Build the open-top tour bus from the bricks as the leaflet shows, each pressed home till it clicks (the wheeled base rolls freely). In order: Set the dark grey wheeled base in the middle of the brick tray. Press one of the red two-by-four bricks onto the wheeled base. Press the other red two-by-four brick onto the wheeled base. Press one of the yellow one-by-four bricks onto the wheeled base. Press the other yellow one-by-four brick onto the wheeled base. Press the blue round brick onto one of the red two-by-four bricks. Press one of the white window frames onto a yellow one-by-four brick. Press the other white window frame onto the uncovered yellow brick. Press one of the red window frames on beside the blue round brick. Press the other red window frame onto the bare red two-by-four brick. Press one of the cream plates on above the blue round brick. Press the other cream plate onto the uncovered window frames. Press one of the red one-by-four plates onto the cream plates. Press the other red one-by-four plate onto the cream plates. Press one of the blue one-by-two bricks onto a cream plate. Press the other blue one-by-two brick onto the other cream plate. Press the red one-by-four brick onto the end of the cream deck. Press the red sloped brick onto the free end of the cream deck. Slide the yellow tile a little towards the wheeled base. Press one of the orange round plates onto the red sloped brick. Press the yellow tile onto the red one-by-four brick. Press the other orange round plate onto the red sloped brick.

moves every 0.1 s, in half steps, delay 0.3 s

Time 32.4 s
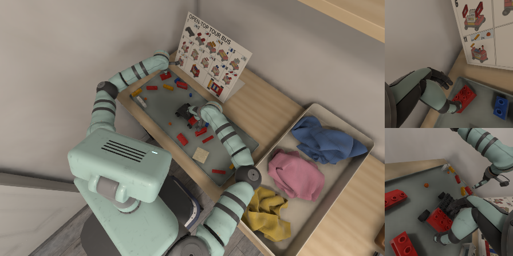C567 R494706348499600499433500574059t512504604i520575606m506575605e542662265 L451706425500600499537499407037t513485604i520435605m505435605e395668364

R562464495500508500500
R571474495501508498500
R573480494501510498500
R573486494500510500500
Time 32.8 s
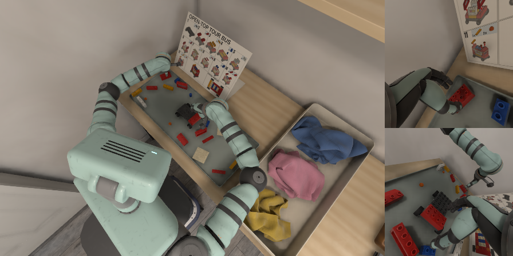C567 R502699347499600499436500577074t512496604i520582605m506582605e545658263 L451709426500600499541499409042t513488604i520433605m505433605e396670364

R573490494500510500500
R575494495500510500500
R572498496501508498500
R560506495501508498500
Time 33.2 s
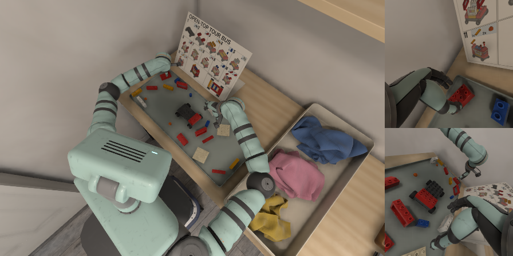C567 R518695347499600499442500581074t512496604i520582605m506582605e550656259 L451709426500600499541499409042t513488604i520433605m505433605e396670364

R542512495500506500500
R521508497500504500500
hold
hold
